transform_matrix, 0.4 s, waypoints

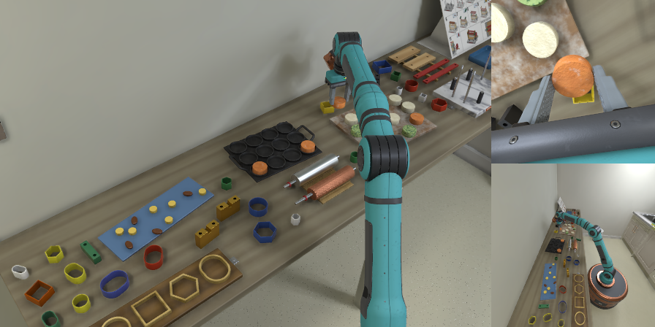R 517 -783 98, -1 0 -100, 67 75 -1, 49. Camera 78 742 1181, 35 -65 -67, -88 -48 0
matrix: -0.746 0.665 -0.006 0.517 0.665 0.746 -0.002 -0.783 0.003 -0.006 -1.000 0.098; gripper: 0.049

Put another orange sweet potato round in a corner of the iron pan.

matrix: -0.378 0.926 -0.002 0.640 0.926 0.378 0.000 -0.657 0.000 -0.002 -1.000 0.086; gripper: 0.048
